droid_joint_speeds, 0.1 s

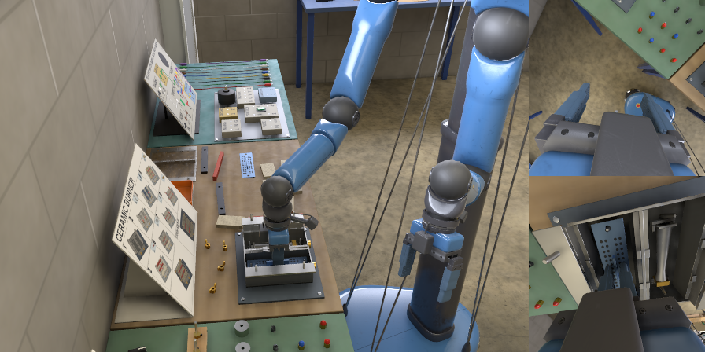R joints -32 29 55 0 -84 51, 518 61 873, 0 0 -100, -32 -95 0, 14. L joints 37 -7 134 0 -110 -27, 349 416 1051, 23 18 -96, 18 -97 -14, 94. Torso joints 804. Base. Camera 932 1017 1841, -31 -77 -56, -92 39 -2

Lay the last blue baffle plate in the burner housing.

[0.00, -0.08, 0.46, 0.00, -0.37, 0.09, 0.78, 0.00, -0.01, 0.01, 0.00, 0.00, 0.00, 0.00, 0.000, 0.000, 0.000, 0.00]
